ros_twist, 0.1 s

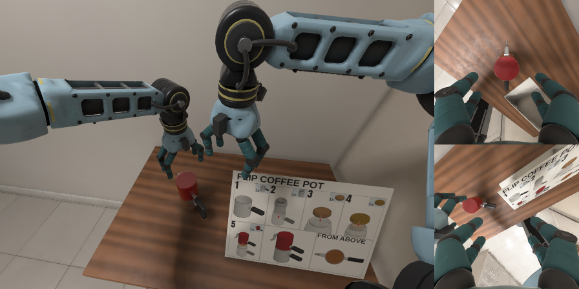R 372 -110 391, 0 0 -100, -80 -61 0, 76, tips 19 -46 131, 19 46 131, -19 46 131, -19 -46 131. L 502 -1 253, 0 0 -100, 42 -91 0, 91, tips 19 54 131, 19 -54 131, -19 -53 131, -19 53 131. Base. Camera 135 -20 664, 71 -17 -69, -23 -97 0

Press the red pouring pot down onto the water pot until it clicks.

finished: true
